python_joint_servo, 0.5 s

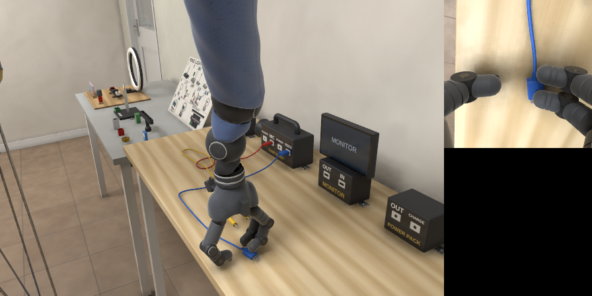R joints 65 101 -121 117 -33 -20 121, 250 -689 13, 5 -3 -100, 89 -44 6, 35, tips 0 -30 158, 15 28 160, -15 28 159. Torso joints 888. Base. Camera -352 -1015 558, 79 46 -40, 48 -87 -5
arm.servo_j([1.141, 1.770, -2.118, 2.041, -0.578, -0.348, 2.105])
arm.gripper.move(0.035)
arm.move_thumb(0.000, -0.030, 0.158)
arm.move_index(0.015, 0.028, 0.160)
arm.move_middle(-0.015, 0.028, 0.159)
torso.move(0.888)
base.move(0.000, 0.000, 0.000)

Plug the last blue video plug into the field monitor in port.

arm.servo_j([1.140, 1.726, -2.108, 1.996, -0.639, -0.295, 2.139])
arm.gripper.move(0.023)
arm.move_thumb(0.000, -0.023, 0.156)
arm.move_index(0.015, 0.023, 0.158)
arm.move_middle(-0.015, 0.022, 0.158)
